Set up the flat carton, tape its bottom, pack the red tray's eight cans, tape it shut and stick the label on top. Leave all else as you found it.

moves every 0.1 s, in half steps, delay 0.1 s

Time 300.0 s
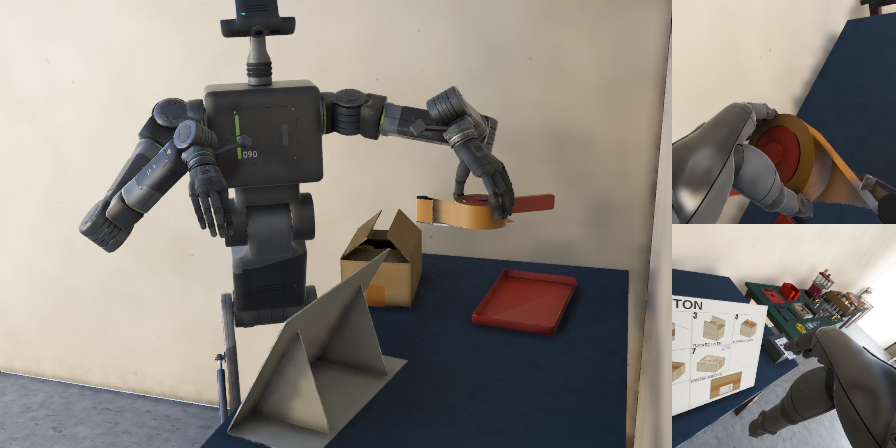C517 R439620634517596478523475406096t522490624i521603625m504607625r488608621l472603603e364630678 L569616641500600500440500580096t515509623i522391621m505392625r488394621l472398603e581595730

R502472486488478490500t496500500 L437472502486534510500
R504460478480468485500 L404460502479552517500
R506456477479464482500 L392456502475558518500
R506454475477462480500 L392456500474560520500
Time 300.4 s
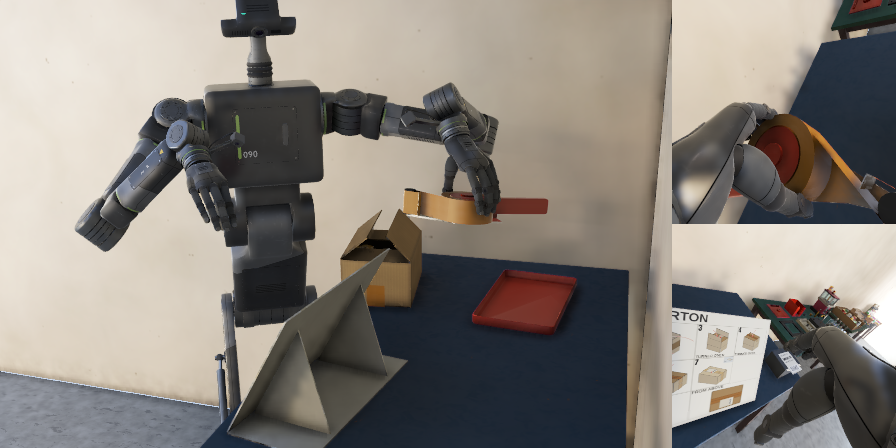C517 R440616632525593474532467411096t515488623i521603625m504607625r488607622l472604602e361629680 L559612641493600493456503590096t515509623i521391621m504392625r487395621l472398603e582595733

R507454473477462480500 L395458499476560520500
R507456473477464482500 L397458497476560520500
R507456473477464482500 L395458497474560520500
R509456473479464480500 L395456497474560520500
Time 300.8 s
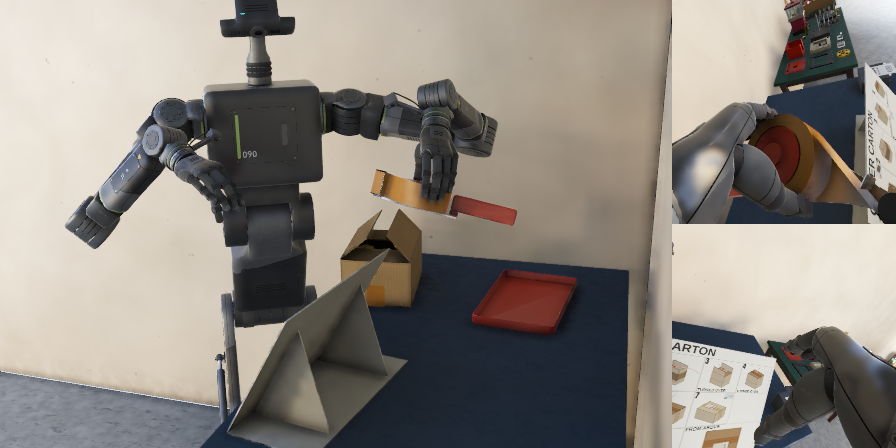C517 R443607626543585469548449428096t515488623i521603625m504607625r488607622l472604602e355629683 L537604640475595483495516599096t515510623i521391621m504392625r487395621l472398603e582597734

R507454473479462480500 L393458498474560520500e485522467
R507454473477464480500 L393458496474558520500
R507454471477464480500 L393458496474560520500
R509456471477464482500 L395458495476560520500
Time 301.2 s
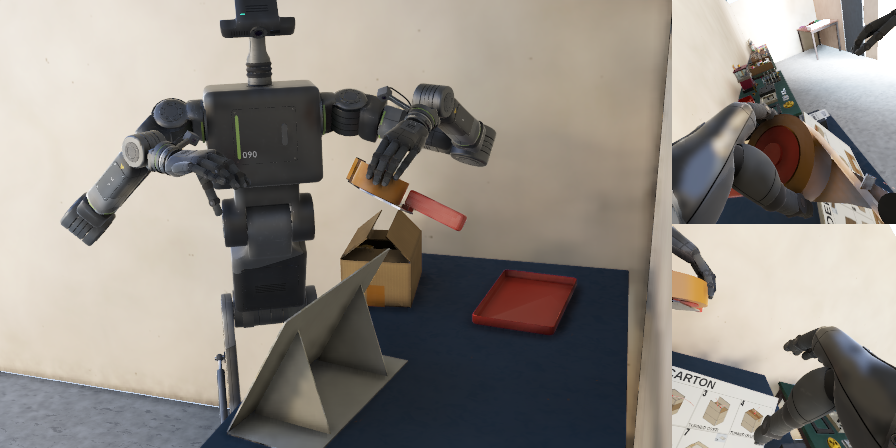C517 R445598620561574471556434451096t515488623i521603625m504607625r488607622l472604602e353627682 L516597639455588482530534589096t515510623i521391621m504392625r487395621l472398603e579601728

R509454471477462482500 L395458495476560520500
R509454471477462482500 L393460494474560520500
R509454473477462482500 L393458496474560520500
R511456473477464482500 L395460495474558520500
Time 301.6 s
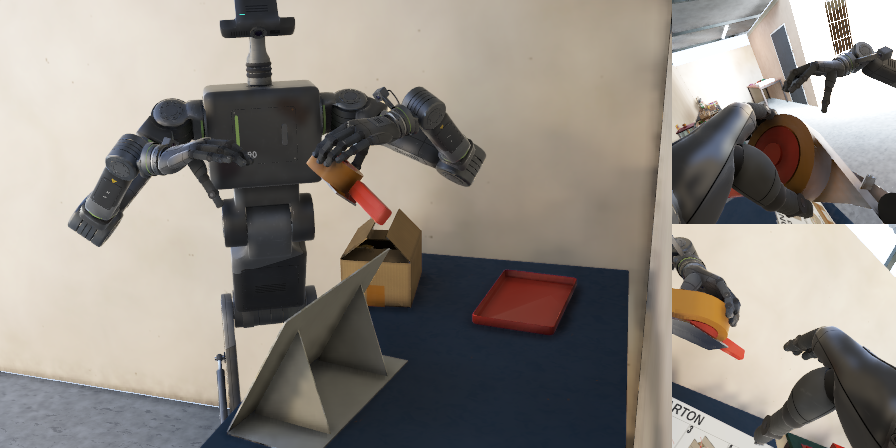C517 R448589614576561478557421476096t515488623i521603625m504607625r488607622l472604602e360626677 L494589638438578491557553563096t515510623i521391621m504392625r487395621l472398603e569609712

R513458474477464482500 L395458495474558520500
R528472476480468485500 L409466497479550517500
R554494481486476487500 L433474499484536511500
R581520487491486492500 L464484500491520507500
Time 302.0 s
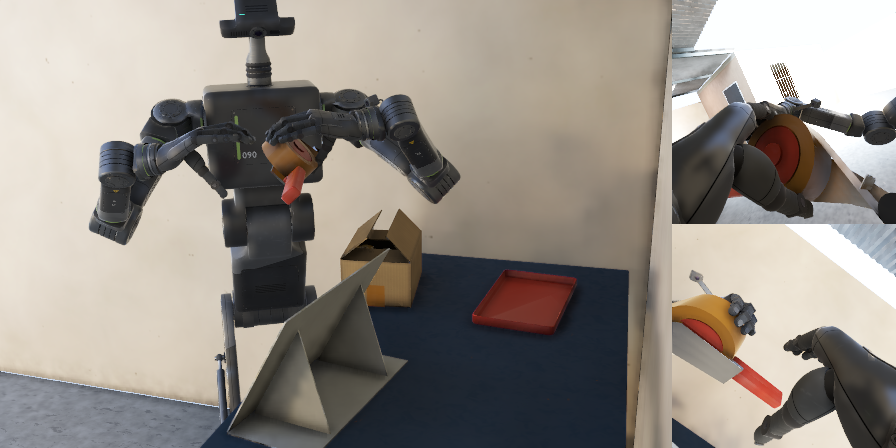C517 R451581608587549490549413501096t515488623i521603625m504607625r488607622l472604602e375622669 L474581637427568506567569529096t515510623i521391621m504392625r487395621l472398603e550612695

R600540495 L487490504
R602546497
R587542498 Lt496475502i499523505m501520501
R565532499
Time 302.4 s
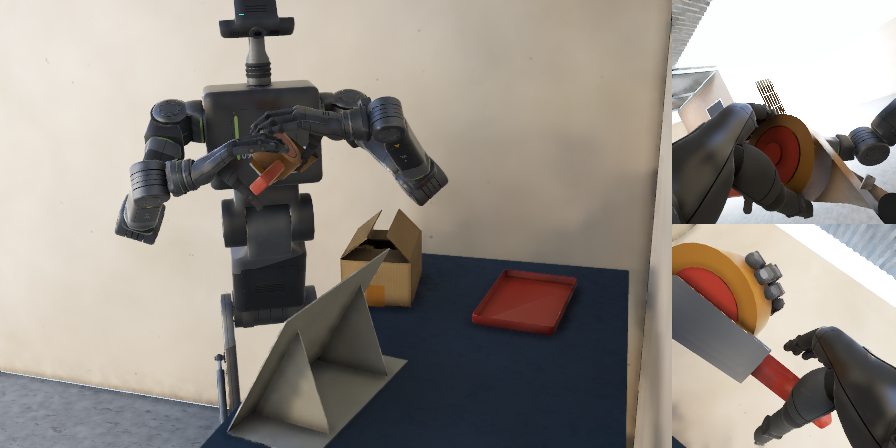C517 R469588606589545494546411508096t515488623i521603625m504607625r488607622l472604602e389623666 L469580636426566510567572520096t516510623i521391621m504392625r487395621l472398603e545612691

R545524499
R527514498 L498496502498500502500
R512504500
hold
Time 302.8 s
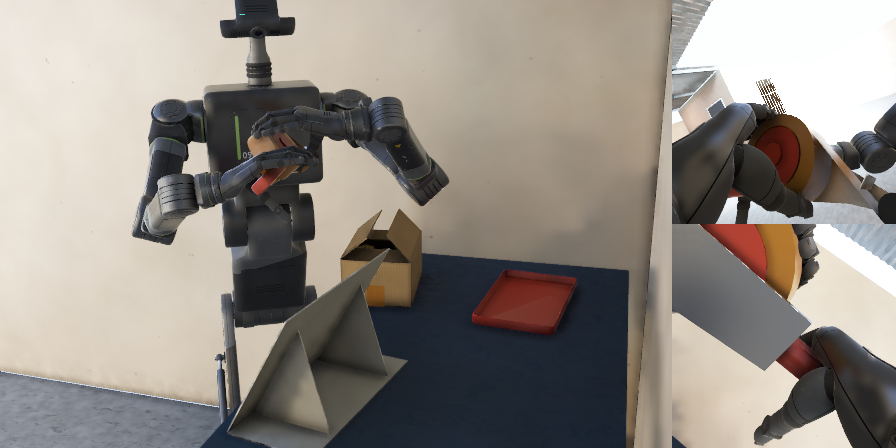C517 R480593605589545494546411508096t515488623i521603625m504607625r488607622l472604602e396624667 L469580636426566509567572520096t516510623i521391621m504392625r487395621l472398603e545612691

hold
hold
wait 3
R499496504 L502498502
hold
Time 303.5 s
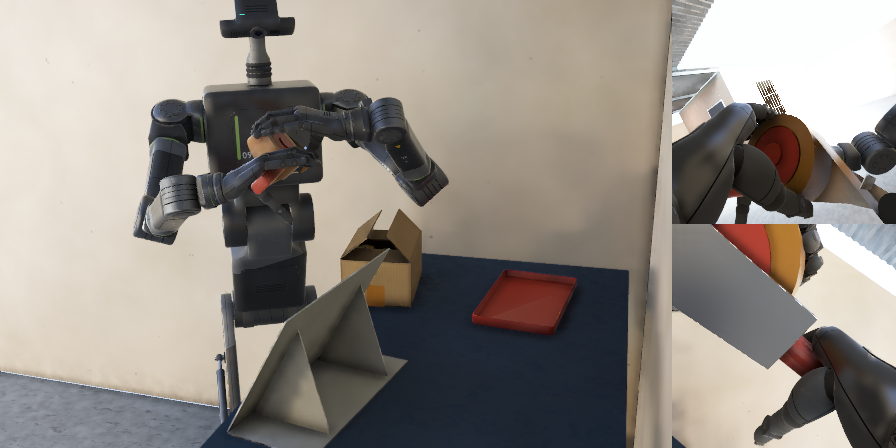C517 R480593605589546493546412508096t515488623i521603625m504607625r488607622l472604602e397624667 L469580636425566509566572519096t516510623i521391621m504392625r487395621l472398603e545612691

hold
hold
R497498504i500503499
Rt517509502i501509496m500503500
Rt548539497i502519491m500513498r499507497l499502499
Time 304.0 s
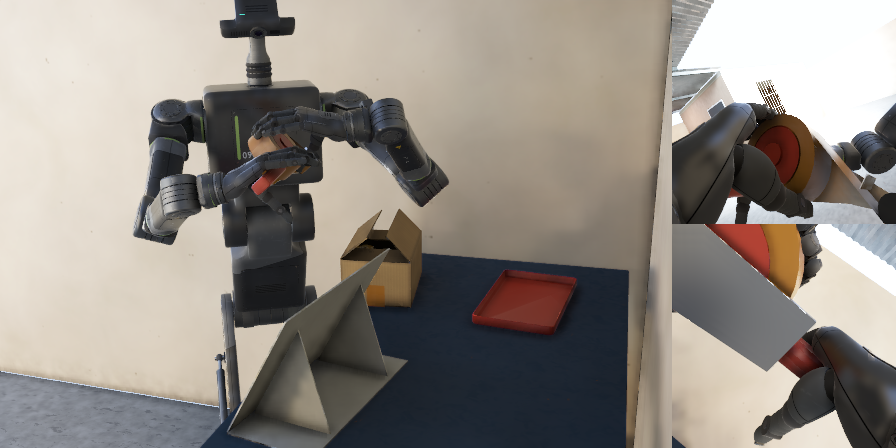C517 R480593605589546493546412508096t516488623i521605625m504607625r488607622l472604602e397624667 L469580636425566509566572519096t516510623i521391621m504392625r487395621l472398603e545612691

Rt558569479i504531480m500528491r498515494l496506496
Rt535587459i505530478m500537482r496529483l492512490
Rt494579455i504521481m500530481r496530479l490514488
Rt479555467i502510489m500515488l493512487
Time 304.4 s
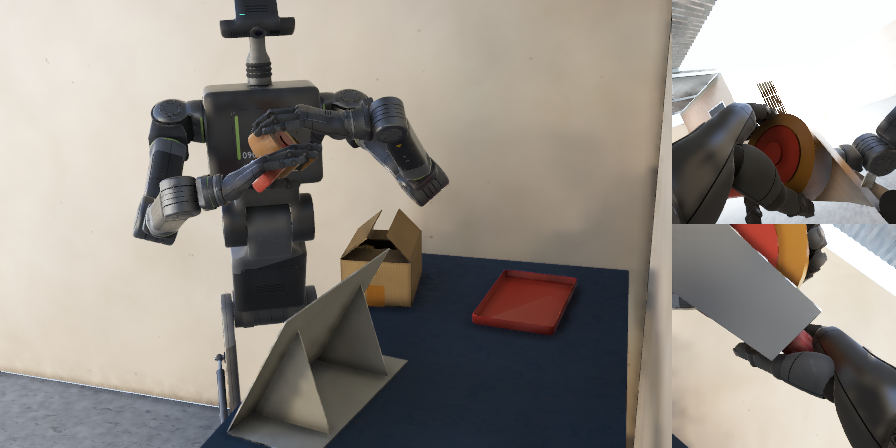C517 R480595605589545492546412509070t583555601i525638604m504643612r485631610l467613596e397624667 L470578636425565509565573519096t519509623i520391621m504392625r487395621l472398603e545612691

Rt479541477i501501499r499504496l497505494 L497512504t491474501m502520501r503510502
Rt480531488i500482514m500493506l499502497 Li502526506
Rt482519498i497433520m500447523r501470519l500495504
Rt470512505i496405488m501401499r505420512l506458515 Lt486475501i502526507m503521502
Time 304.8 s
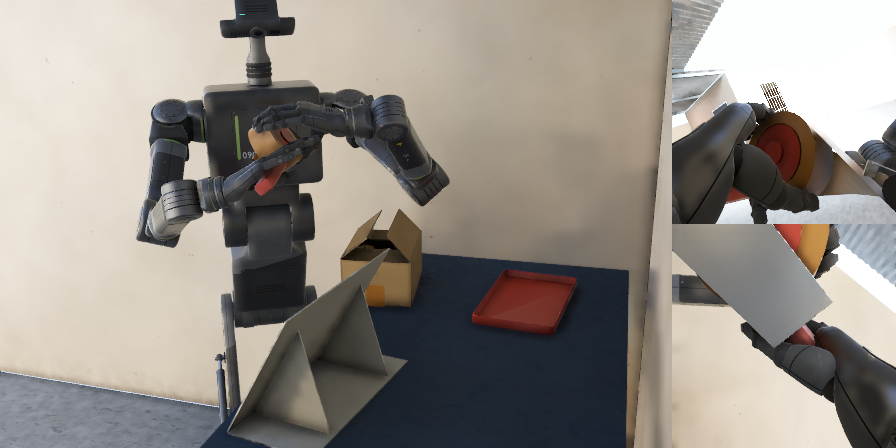C517 R480594605590542488543411513057t585567591i525631608m504645610r483640603l462618591e397626668 L470577637424564508564574521096t524507624i520389620m504391625r487395622l472398603e545612691

Rt459503508i497424450m501406456r507401471l514424493
Rt458501505i499465450m501448443r505434443l514430460 Lt486475501
Rt474502500i500493472r502478452l517469452
Rt483504497i499498489m500499489l505496473
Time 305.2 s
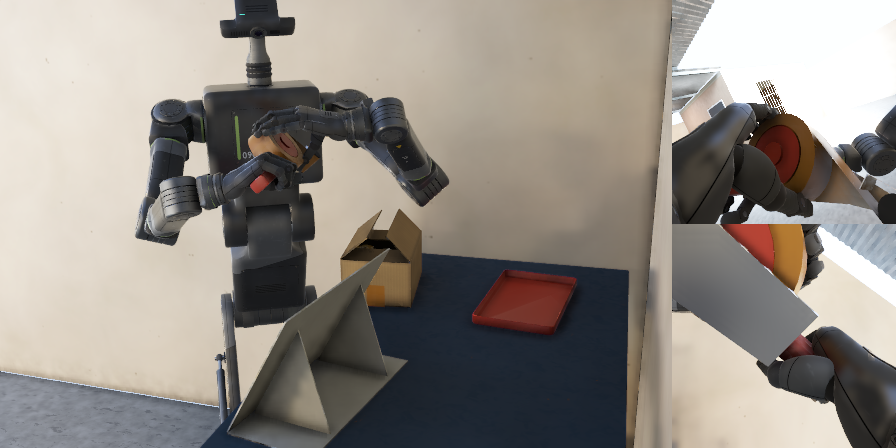C517 R480593605590544493544411510000t544562605i521544572m505540574r490537572l478537573e397624667 L470580637426566509567572519096t514509623i524391622m506392625r489394621l472398603e545612691

Rt489503497i499499490m500500495r500500494l498501487 Lt495474502i497522505m500519501r501511503
Rt492504496m500500495r500500495l499502489 L498498502502498502500t497482502i498516504m500515501r501508502
Rt496505494i500501490r500501495 Lt499494501i499506502m500505501r500503501
Rt499505494i500502491m500501495r500501494l500503489 Lt501500500i501500500m501500500r500500499
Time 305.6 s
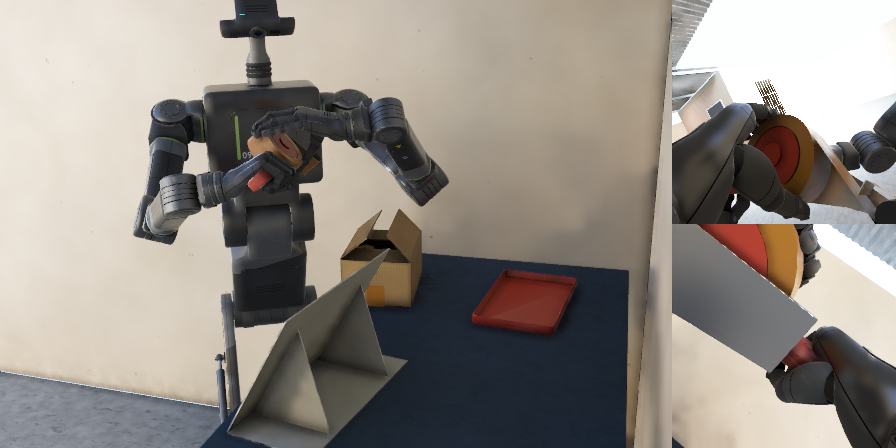C517 R480593605589545494546411508000t535563602i520541568m505539567r490536564l477535561e397623667 L469580636426566509567572519096t511510623i524391622m506392625r489393621l472398603e545612691

Rt498504496i501502491l500504489 Lt501501500i500499499m500499499r500499500l500498499
Rt498504496i501502490m500502495r501501493l500504489 Lt501501500i500499499m500499499r500499500l500497498
Rt498503498i501503490r501502493l500505489 L499496504t501501500i500498499m500498498r500498499l500497498
Rt498503499m501502494r501502492l500506488 Lt501503499i500494497m500495497r500495497l500494496
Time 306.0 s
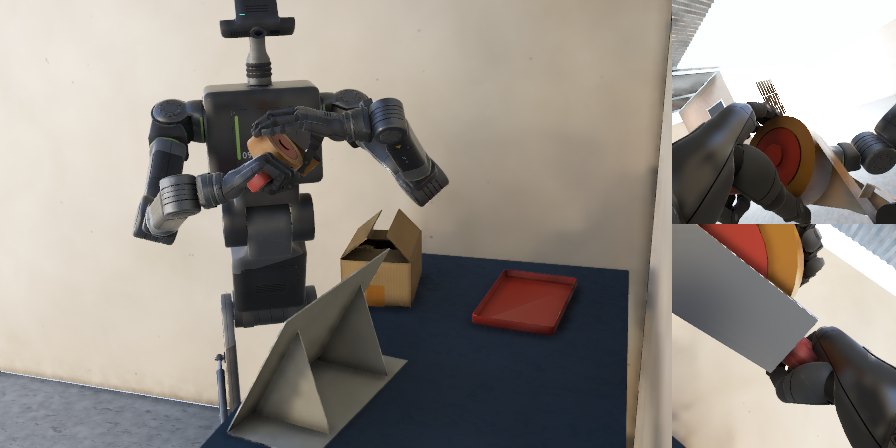C517 R480593605589545493546411508000t536565598i520541568m505539566r490536563l477535561e397624667 L469580636425566509566572520096t512514622i524389620m506390624r489392621l472397603e545612691

Rt498503500i501503489m501503494 Lt502512494i499488492m499490493r500490494l499488491
Rt498503500r500503491l500506488 Lt501513492i498490493m499494495r499492495
Rt498504500 Lt499506496i498495497m499498498
Rt498505499i501504488m500503494r500503490l500506487 Lt501500500i498501501m499501500
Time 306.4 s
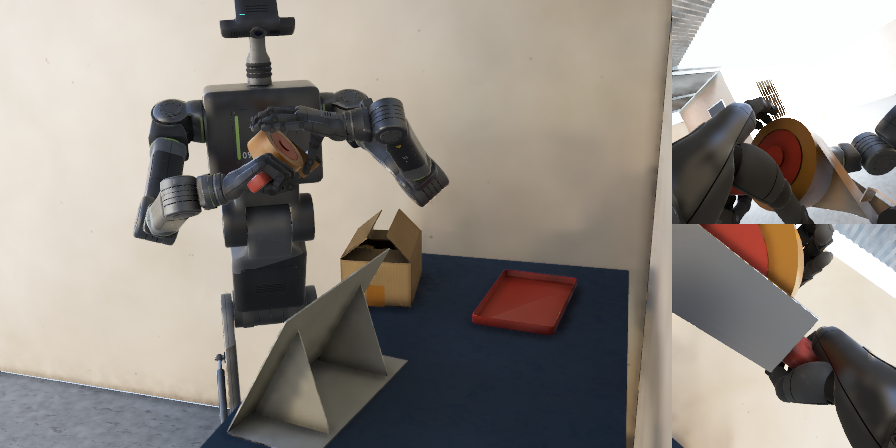C517 R480593605589545493545411509000t537565599i520541567m506539566r490536563l477536560e397624667 L469580637425566509566572520096t513526616i523377613m505382618r488382615l472388597e545612691

Rt498505499m500504494r500504490 Lt503498501i499503502
Rt498505499 Lt503499501i499504503
Ri501504488m500504493r500505489l500505486 Lt500499500i500504503
Rt497505498 Lt500499500
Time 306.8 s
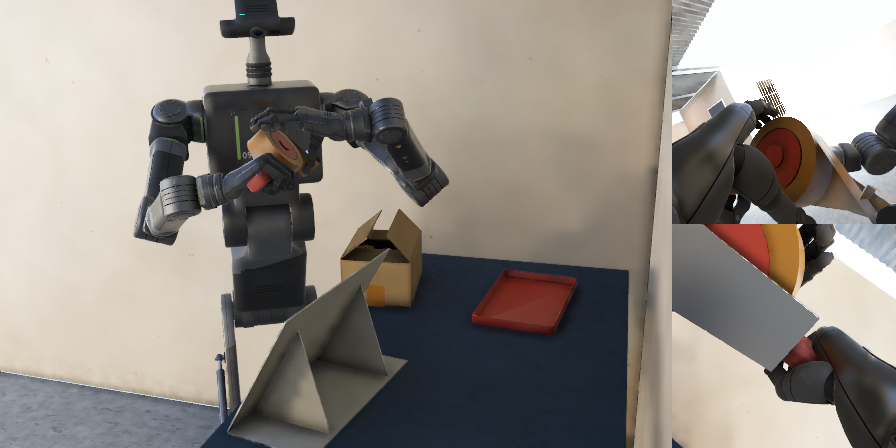C517 R480593605589545493545411509000t539564602i520541567m506539566r490536562l477536560e397624667 L469580637425566509566572520096t515524617i521381616m504383619r488382615l472388597e545612691

hold
Rt496506497m500505493
Rr500505489l500506486
hold
Ri501503487r500505488l500505485
Rt496507496m500506493
hold
Rm500506492l500506485
hold
Rl500506484
hold
Rr499505488
hold
Rl501506485
Rt495507496l501505485
hold
hold
Rt496507496
Rr500505488
hold
Ri501503487
hold
Rl500504485
hold
hold
hold
Rt496508496l500505485
Ri501503486
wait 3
Rt496508495
hold
Rm500506491
hold
Rr500505487 L506492503
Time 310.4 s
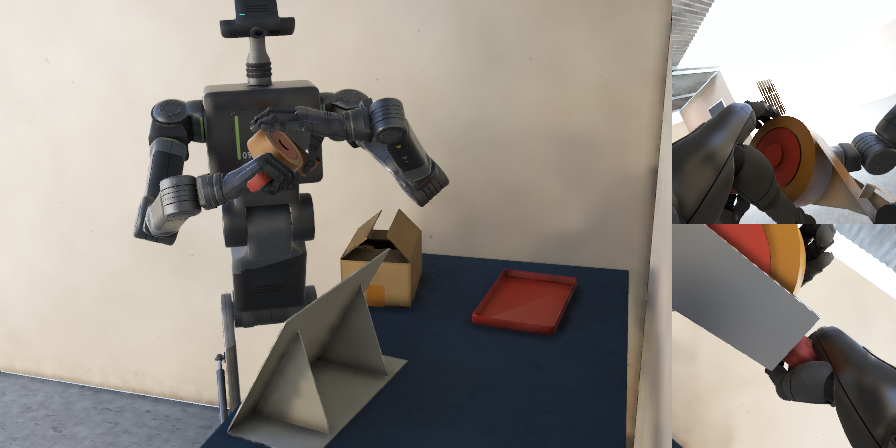C517 R480593605589545493545411509000t538565601i521541566m505540565r490536562l477534559e397624667 L469580636425566509566572520096t515523617i521383617m504383619r488382615l472388597e545612691

L539462498e515468496
L576430493e525442494
L601410491
R493494503503502505500l499504486 L601416493500498498500
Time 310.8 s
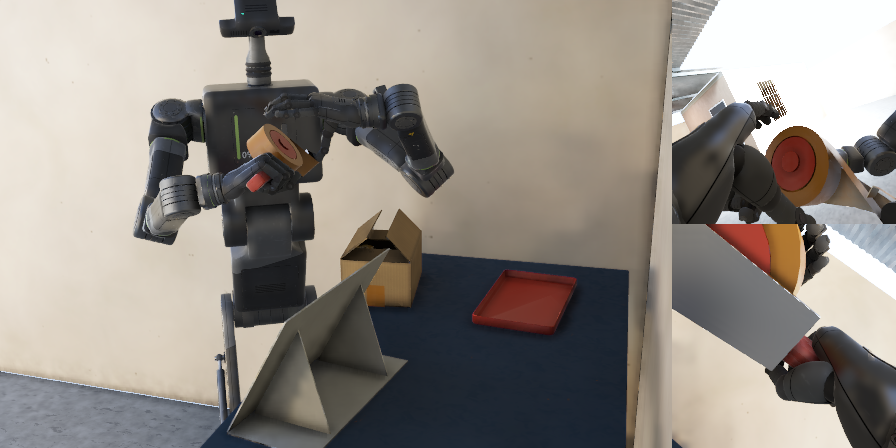C517 R480593605589545493545411509000t538565601i521541566m505540565r490536562l477534559e397624667 L479571635425566509566572520096t515523617i521383617m504383619r488382615l472388597e548607691

R470484499502514514500 L592450497501492494500
R442472494500526524500 L577498503504484490500
R413462489496538536500m501506492e394468492 L563546511505474485500
R395454486495546544500 L554574515505468481500
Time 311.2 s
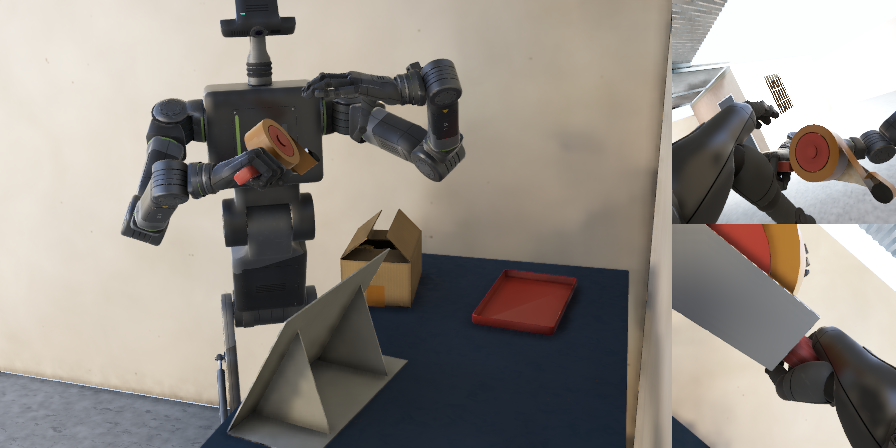C517 R473591603582554482555417504000t538565601i521541566m505540565r490536562l477534559e390624667 L497565634428569505567569526096t515523617i521383617m504383619r488382615l472388597e554598693

R387448487494550548500 L552588517506464479500e566536578
R389450485496550546500l500505485 L552590515507464481500
R390452481496552548500i501503487 L554594515508464479500
R395456482496550546500 L548592514507466481500
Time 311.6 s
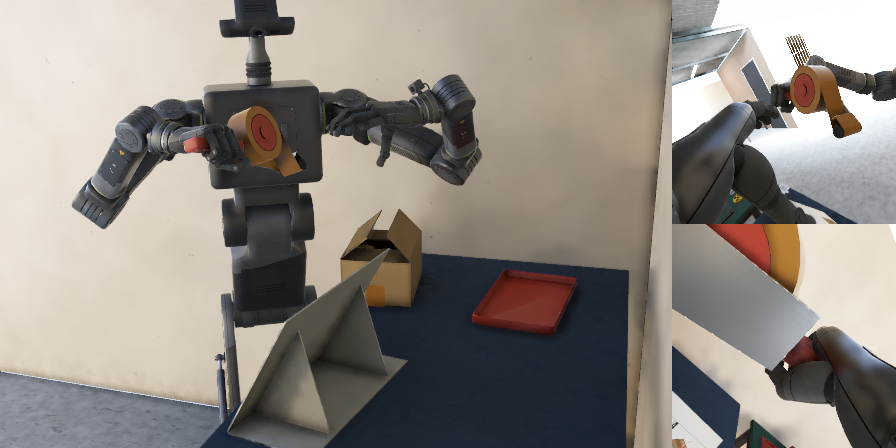C517 R450583599551573455577438486000t538565601i521541566m506540565r490536562l477534559e367612666 L508583636438578492567558546096t515523617i521383617m504383619r488382615l472388597e567605707

R403454484496550546500 L529588509505466481500
R417458486497548542500m500506492 L501582504505468481500
R439462488497544540500 L460578497505470483500
R457466491498540536500r500505488l500505485 L422572491505472483500
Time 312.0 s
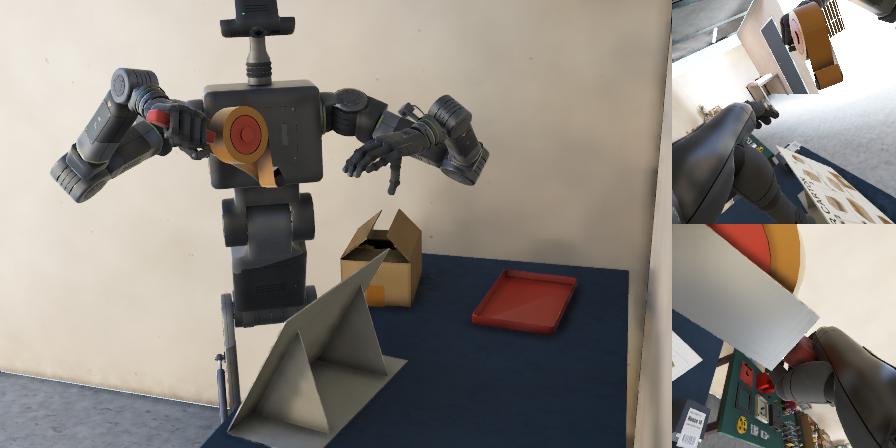C517 R431576595509580441583462460000t538565601i521541566m506540565r490536562l477534559e358596666 L513601637452586483562547563096t515523617i521383617m504383619r488382615l472388597e574609721

R471468493496538534500 L393568484505474485500
R477470494497538532500 L381562482505476485500
R481470495497536532500 L377564483504476487500
R481468495497536532500m499507492 L377562483502474486500
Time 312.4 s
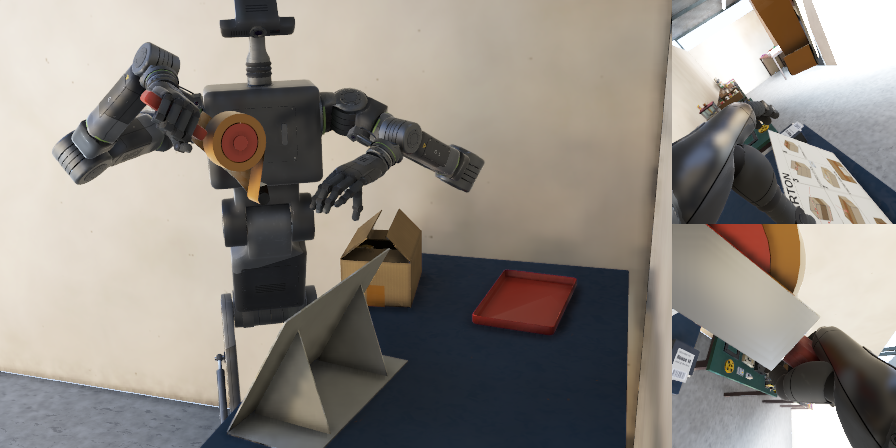C517 R423570592473576440577480440000t538565601i521541566m506540565r490536562l477534559e361586663 L493615633465591479554538575096t515523617i521383617m504383619r488382615l472388597e570612717

R481470495497536532500 L377564483502474486500
R479470494497536532500 L375564481503474484500
R479472492497536532500 L377564481505474485500
R479472492495536532500 L375564481505472485500
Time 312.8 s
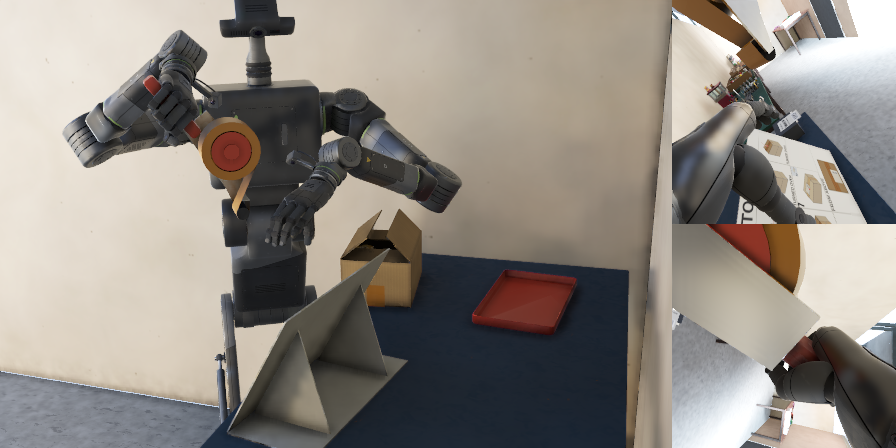C517 R418564591443564448563494423000t538565601i521541566m505540565r490536562l477534559e369576660 L469629629478595477544531584096t515523617i521383617m504383619r488382615l472388597e554620703

R479472492495536532500m500506492 L379564482502474486500
R481472493495534530500 L385562483502476486500
R488480498497522518500 L427540490502484490500
L470514497
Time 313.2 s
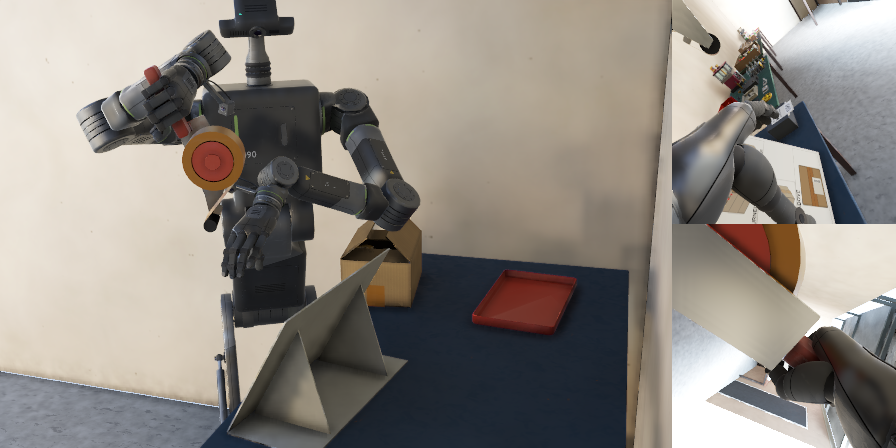C517 R413559589419546463543503410000t538565601i521541566m505540565r490536562l477534559e378568659 L446642625491597477531524592096t515523617i521383617m504383619r488382615l472388597e529627692

Rm501506492
hold
R504496503501500496500
R502496502
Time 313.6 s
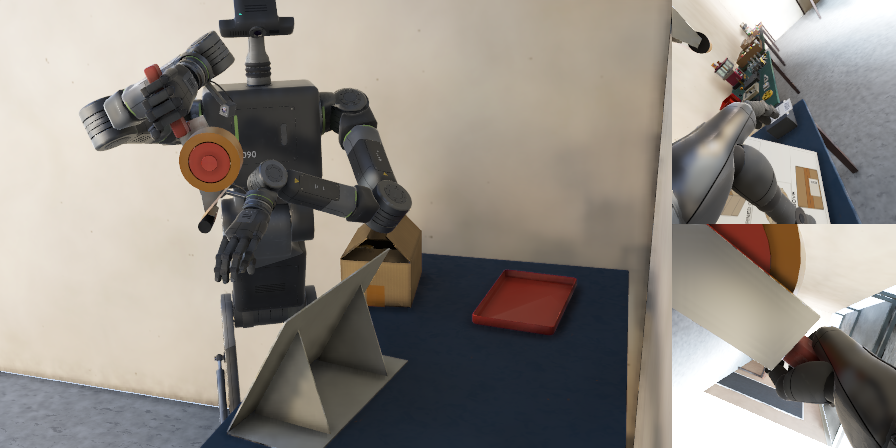C517 R412559589418545464542503409000t538565601i521541566m506540565r490536562l477534559e379568659 L445642625492597477530524592096t515523617i521383617m504383619r488382615l472388597e524627690

hold
hold
R503496505501500496500t496507496
R505496505 L504498503
R507496505m500506492
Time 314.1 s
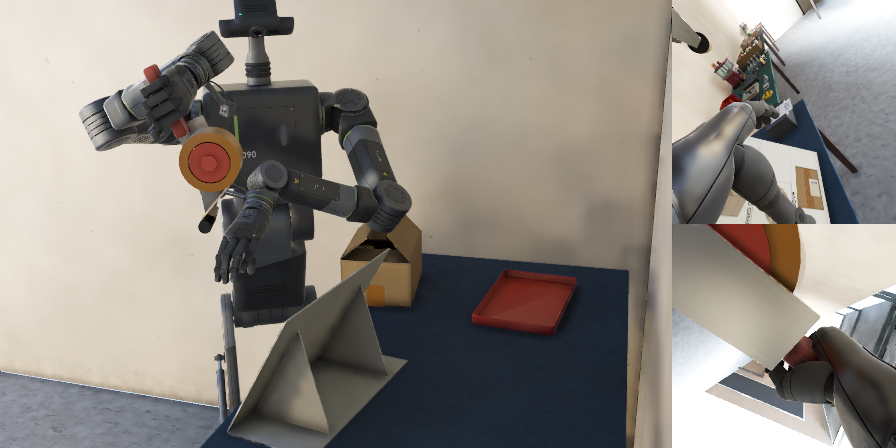C517 R412559589418545464541503409000t538565601i521541566m506540565r490536562l477534559e379568659 L445642625492597477530524592096t515523617i521383617m504383619r488382615l472388597e524627690

L504498503
hold
Rt495507497i500504487
hold
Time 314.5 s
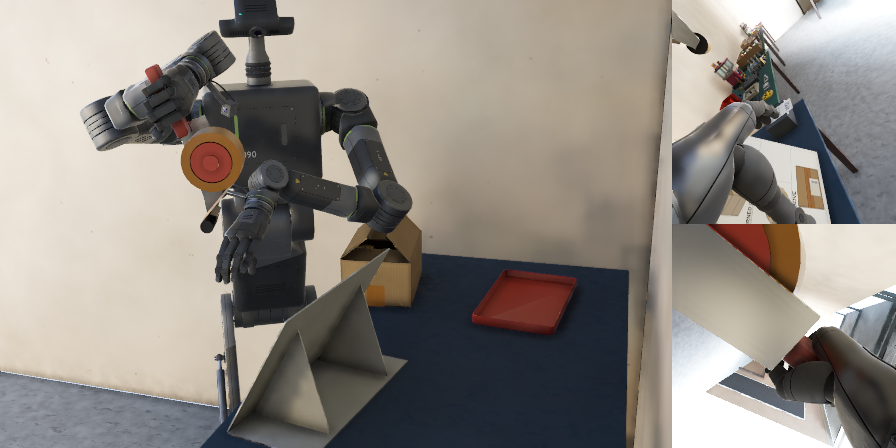C517 R413559589418546464541503409000t538565601i520541566m506540565r490536562l477534559e380568659 L445643625492597477530524592096t515523617i521383617m504383619r488382615l472388597e524627690

Lt505497502i500499499m500499500
Rt496507496 Lt534475505i501491495m500493499r500498500
Rm499506492 Lt558444495i503487492m500482496r499493497l497495496
Lt555417475i504483488m500473490r497482490l493493494
Lt519408458i504484486m500476487r496481488l491492492
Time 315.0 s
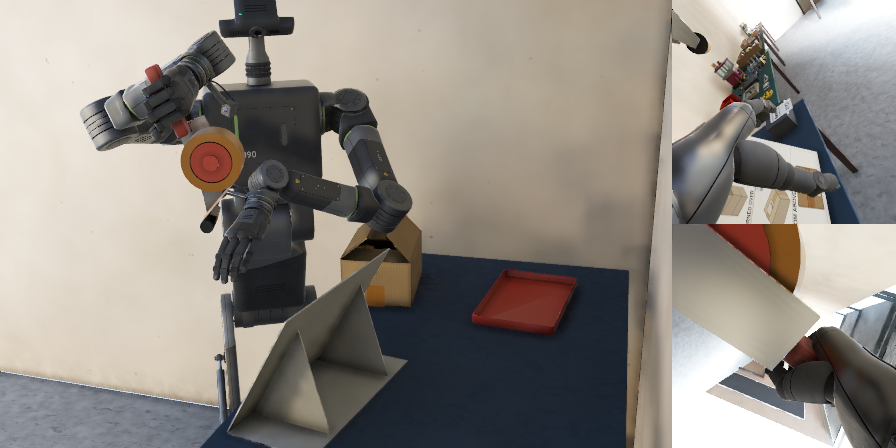C517 R413559589418546464541503409000t538565602i520541566m505540565r490536562l477534559e380568659 L445643625492597477530524592096t565486618i523372611m504369616r487376613l471385595e524627691

Lt482426462i503488489r496486490l491494492
Ri501503487 Lt473460480i501493493m500494495r498493494
Lt481485494m500497497r499495495
Rm500506492 Lt491495499m500497497
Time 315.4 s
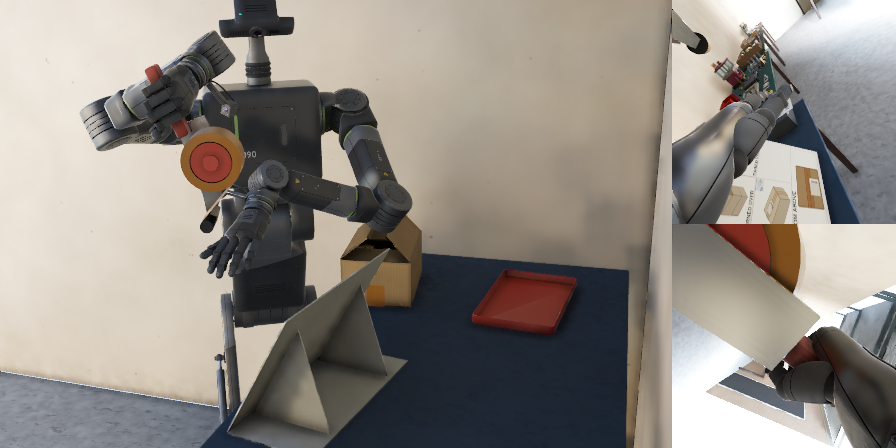C517 R413559589418546464541503409000t538565602i520541566m505540565r490536562l477534559e380568659 L445643625492597477530524592031t561399576i527357598m504349604r483358600l461380589e524627690

Lt496498499m500498498 B499500502
Rm501506492 B497500507
B493500514
R503494507501500496500 B488499522
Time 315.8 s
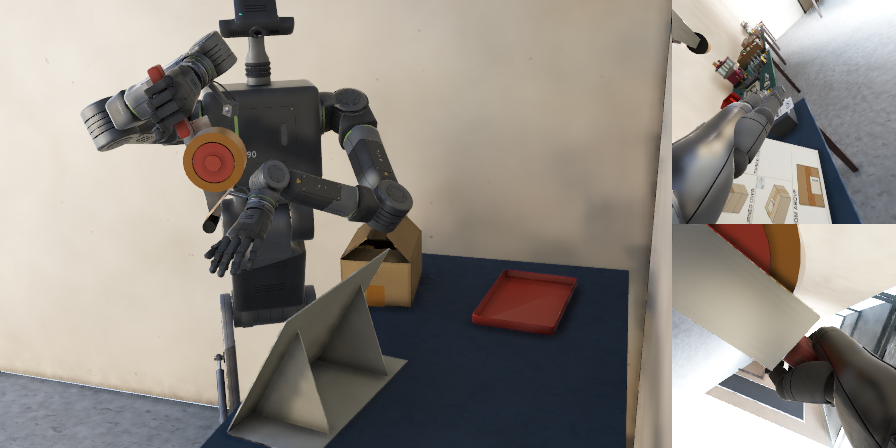C517 R415559589419546463543503410000t538565602i520541566m505540565r490536562l477534559e380568659 L446643625493597477529524593030t555396575i526357597m504347602r483356598l461380589e525627692

B484498530
B481498537
Rt496508496 B477498544
B474498551
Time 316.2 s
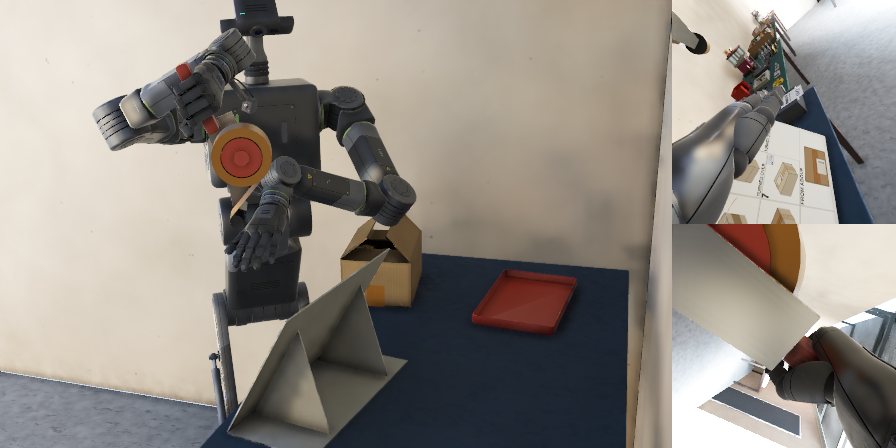C517 R428559594423546456551503414000t538565602i520541566m506540565r490536562l477534559e386567659 L456642633495597476520524595030t555396574i526357597m504347602r483356598l461380589e528627704

R503496503 B471497557
B468497562
B465496567
B463496572
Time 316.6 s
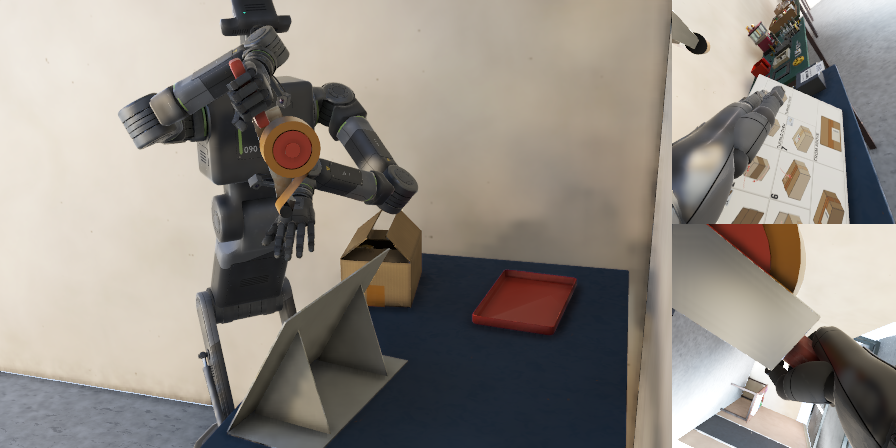C517 R452559604431546444565503424000t538565602i520541566m506540565r490536562l477534559e398567662 L473643648499597476504524597030t555396574i526357597m504347602r483356598l461380589e531627729

B461495576
Rt496508495 B459495580
Ri501503487 B458495582
B457495584
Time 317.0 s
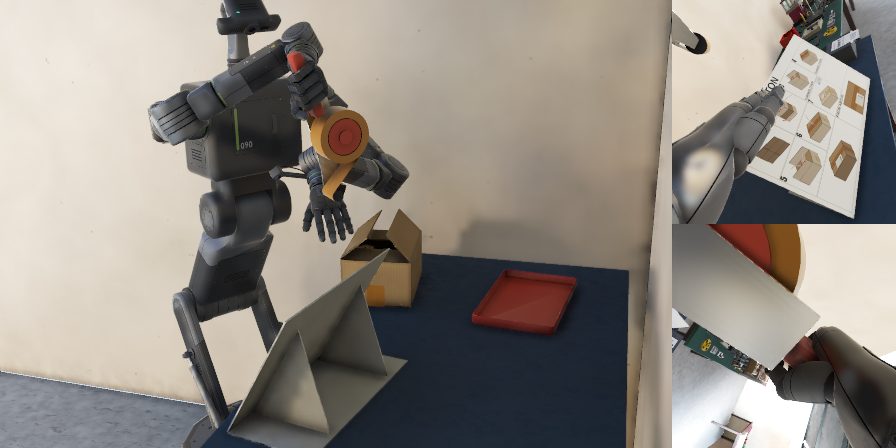C517 R479559625446546430580503440000t538565602i520541566m506540565r490536562l477534559e414567668 L489643672504597476482524595030t555396574i526357597m504347602r483356598l461380588e528627763

Rm500507492 B456494586
B457494586
B457494585
B456494586
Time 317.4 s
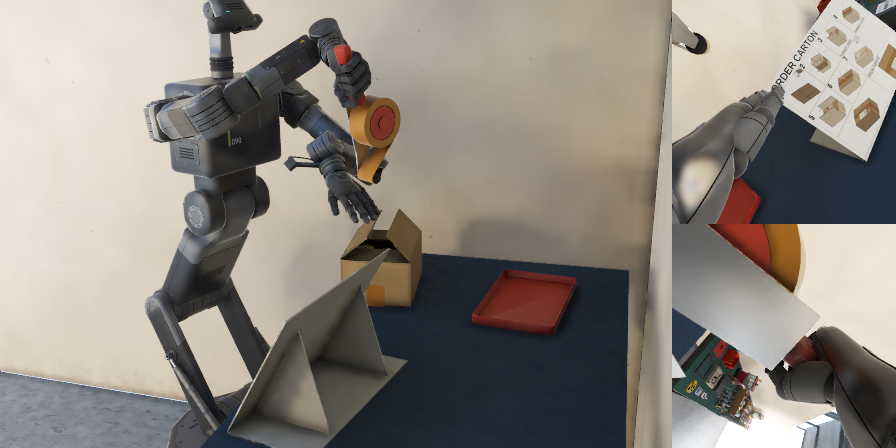C517 R503559654465546418593503462000t538565602i521541566m506540565r490536562l477534559e429567679 L501642702510597478459524588030t555396574i526357597m504347602r483356598l461379588e516627799

B456494584
Rm499506492 B459495581
L498498501 B460495579
B462496575
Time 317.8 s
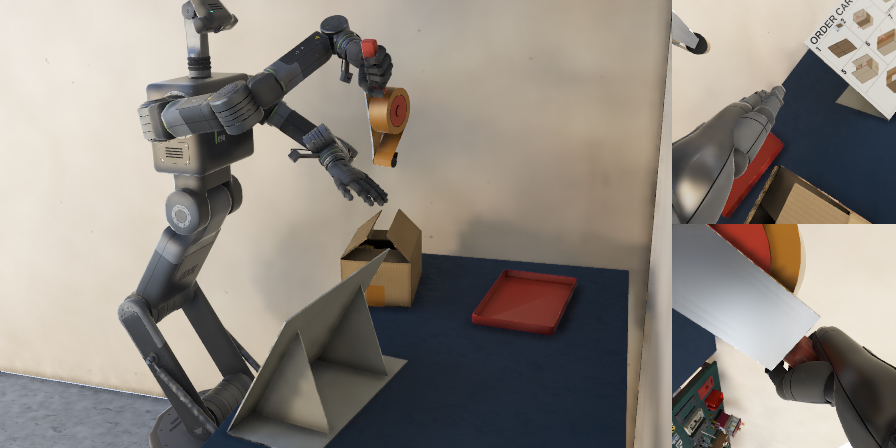C517 R518559687486546412599503486000t538565602i521541566m505540565r490536562l477534559e441567694 L505642733515597481438524575030t555396574i526357597m504347602r483356598l461379588e495627832

B464496570
B466496566
B469496560
Rm500506492r499506489 B472497555
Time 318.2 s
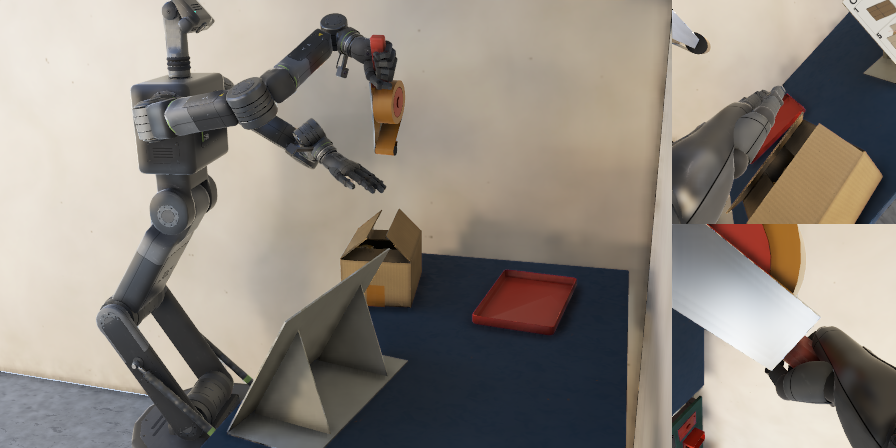C517 R525559716504546411600503507000t538565602i521541566m505540565r490536562l477534559e448568708 L503643759519597485424524561030t555396574i526357597m504347602r483356598l461379588e472627854

B475498548
B478498542
Rm501506492 B482499534
Ll500498497 B486499527
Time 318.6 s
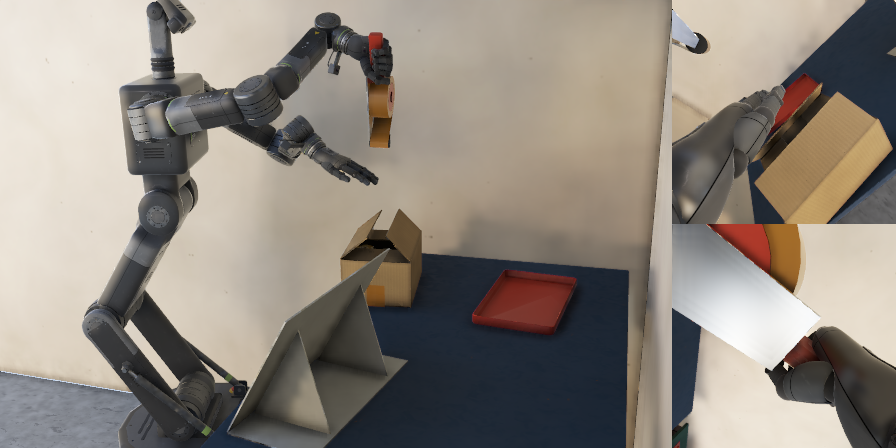C517 R526559737517546413598503520000t538565602i521541566m505540565r490536562l477534559e451568719 L498643776521597487417524550030t555396574i526357597m504347602r483356598l460379588e453627867

B490499520
B494499512
B501499497
B507497483
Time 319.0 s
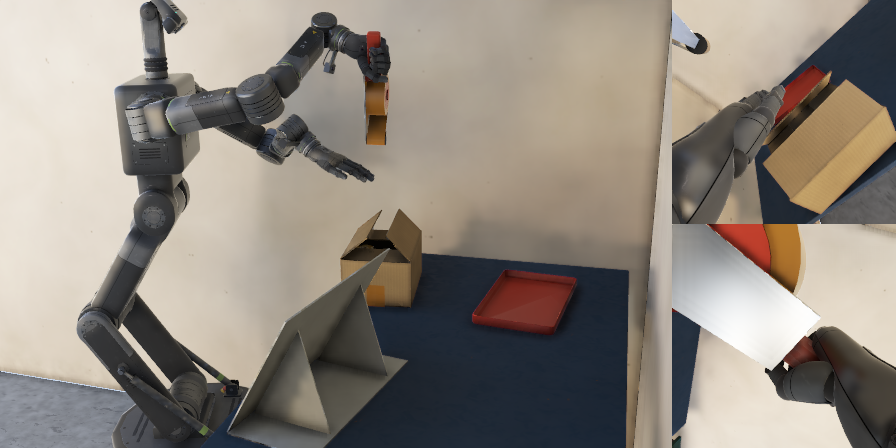C517 R525559744521546414597503525000t538565602i521541566m506540565r490536562l477534559e452568723 L496643782521597489414524546030t555396574i526357597m504347602r483356598l461379588e445627871

B509495478
Ll499498497
hold
Rr500506488
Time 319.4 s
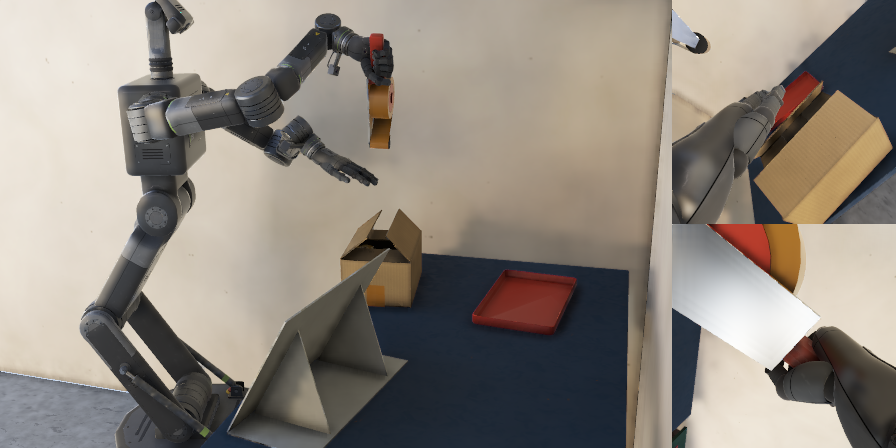C517 R527560735517546413598503521000t538565602i521541566m506540565r490536562l477534559e450568718 L498643774520597488416524549030t555396574i526357597m504347602r483356598l461379588e450627867

hold
Rm500506492
hold
hold
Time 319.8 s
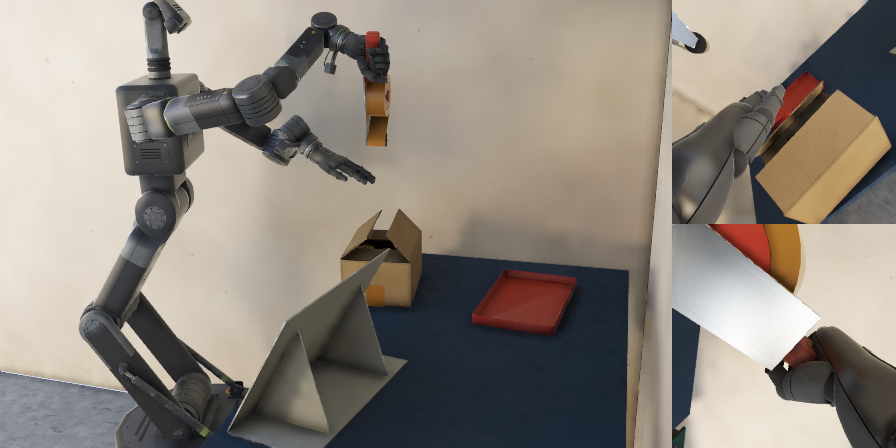C517 R525558737518546413598503521000t538565602i521541566m506540565r490536562l477534559e450567719 L497642776521597488416524549030t555396574i526357597m504347602r483356598l461379588e450627867

hold
hold
R494494504l499505486
hold
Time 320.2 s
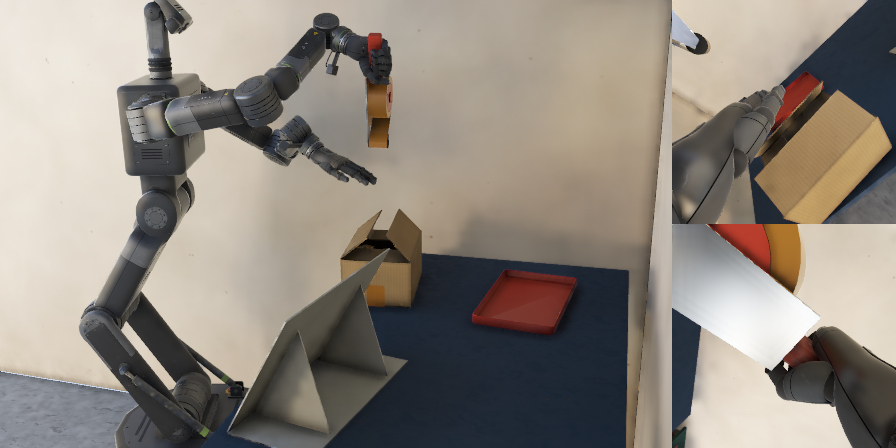C517 R525559736517546413598503521000t538565602i521541566m506540565r490536562l477534559e450568719 L497643775521597488416524549030t555396574i526357597m504347602r483356598l461379588e450627867

hold
Rm499506492
hold
hold
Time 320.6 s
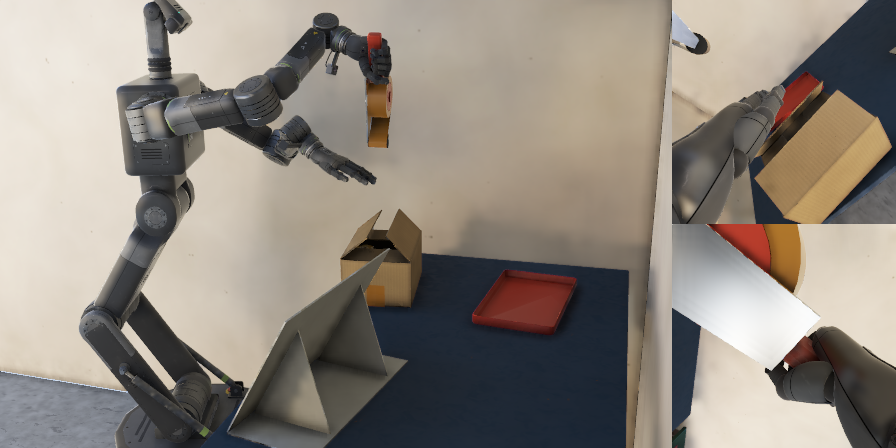C517 R525559736517546413598503521000t538565602i521541566m505540565r490536562l477534559e450568719 L497643775521597488416524549030t555396574i526357597m504347602r483356598l460379588e450627867

hold
Rl500505485
L498498502
R499528512502498500500t495508496m500506492 L500522508
R503572528502494500500 L505554518500498500500
R510588546500492500500 L526570505502496504500
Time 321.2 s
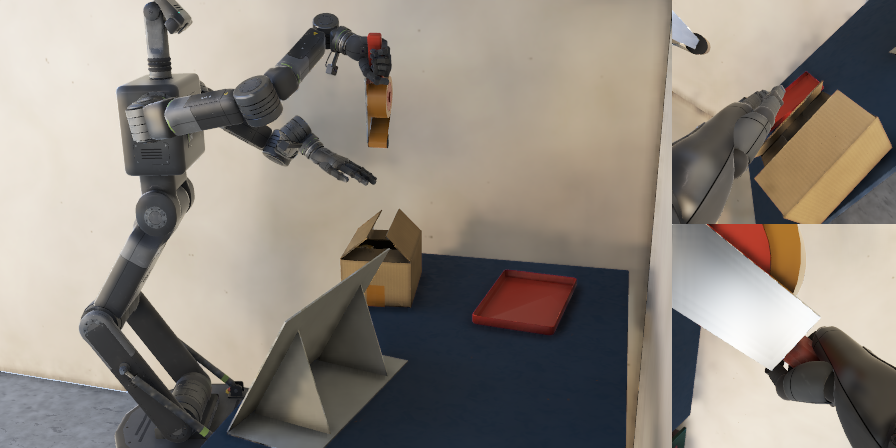C517 R525560737518546413598503521000t538565602i521541566m505540565r490536562l477534559e450568718 L497644776521597488416524549030t555396574i526357597m504347602r483356598l460379588e450628867

R513566557500494500500m501506492 L551560479504496508500
R512536572498498500500t496508495 L568542453507498514500
R512522580496500502500 L569534443509500516500
R515520591494500502500 L548536456511500517500
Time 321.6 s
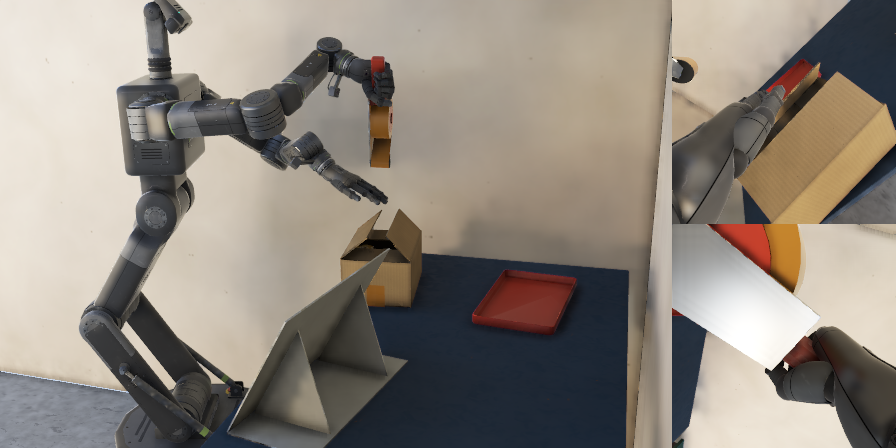C517 R528575747521544413597504525000t538565602i521541566m506540565r490536562l477534559e453576723 L506656773516598491414518548030t555396574i526357597m504347602r483356598l460379588e449629862

R515524597494500502500 L513544481511500519500e512472453
R513526595494500500500 L488542501511500519500e511476481
R510526586494498500500 L478534507509500516500e512478493
R509524568496498500500 L484534505504500508500i501500500e508486502
